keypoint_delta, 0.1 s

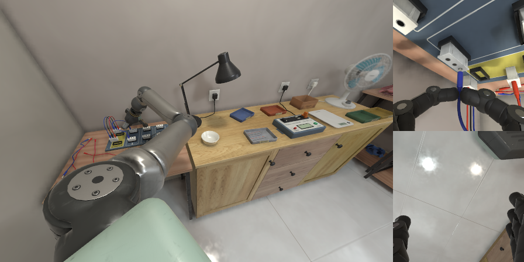R 481 557 -187, 0 100 0, -71 0 71, 126, tips 0 -75 145, 23 74 147, 0 74 147, -23 74 147. L -432 491 678, -58 78 25, -38 1 -92, 0, tips 0 11 129, 23 -95 135, 0 -7 131, -23 -96 134. Base. Head 45 38. Camera 551, 0 62 79, 100 0 0

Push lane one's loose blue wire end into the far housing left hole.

R500500500500500499500500500 L502506499501500505498500497t500491494i500507505m500514491r500507505 B500500500
